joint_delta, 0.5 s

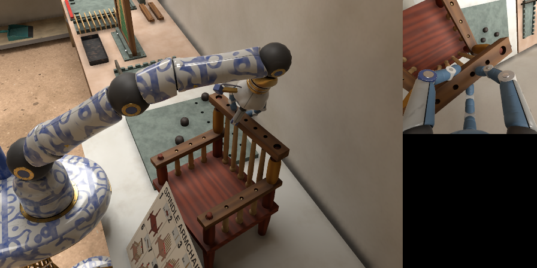R joints 22 49 15 37 13 104 -53, 613 -62 396, -8 42 -90, 73 64 24, 35, tips 0 -28 146, 18 10 144, -24 14 146. Torso joints 590. Base. Camera 228 -773 1064, 26 68 -68, 93 -37 -1

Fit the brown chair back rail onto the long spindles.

R498501498503497501502485t499514494i500500500m513485492 B500500500
